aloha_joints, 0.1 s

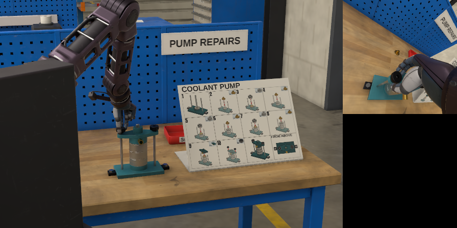R joints 5 130 -68 117 18 -19 135, 244 -564 159, 1 0 -100, 57 -82 0, 32, tips 13 17 104, 20 62 106, 5 60 105, -8 34 49, -18 33 44. Torso joints 675. Base. Camera -1010 488 712, 67 -68 -30, -72 -70 0
[0.090, 2.265, -1.186, 2.041, 0.315, -0.334, 2.347, 0.40, 0.013, 0.017, 0.104, 0.020, 0.062, 0.106, 0.005, 0.060, 0.105, -0.008, 0.034, 0.049, -0.018, 0.033, 0.044, 0.675, 0.000, 0.000, 0.000]

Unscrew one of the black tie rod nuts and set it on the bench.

[-0.197, 2.324, -0.954, 2.064, 0.817, -0.555, 2.508, 0.40, 0.013, 0.016, 0.104, 0.020, 0.061, 0.106, 0.005, 0.061, 0.105, -0.008, 0.034, 0.052, -0.018, 0.034, 0.046, 0.675, 0.000, 0.000, 0.001]
